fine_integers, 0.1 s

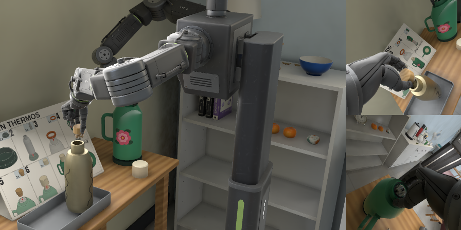R 416 -100 252, 2 -3 -100, -96 -26 -1, 45, tips 13 9 104, 19 67 105, 4 66 105, -9 36 47, -18 35 43. L 379 285 286, 0 0 -100, -86 51 0, 30, tips 13 -17 105, 20 -59 105, 5 -59 105, -8 -35 47, -18 -35 43. Base. Camera -392 1389 828, 36 -87 -35, -92 -40 4
41637,-10007,25166,24882,-18972,629,4477,1298,880,10444,1933,6659,10536,421,6574,10471,-876,3625,4727,-1833,3511,4252,37868,28492,28576,15475,-27311,-21,2970,1318,-1686,10453,1996,-5937,10535,485,-5895,10534,-843,-3543,4706,-1821,-3465,4281,0,0,0

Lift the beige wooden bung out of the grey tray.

41642,-10027,25023,19011,-24711,536,2995,1668,5010,9058,1760,4504,10041,431,4596,9856,-905,3562,4714,-1799,3513,4242,38703,23829,29537,14613,-27769,-14,1451,1381,-2817,10249,1915,-5404,10423,489,-5377,10431,-884,-3488,4762,-1792,-3465,4280,-15,-9,0
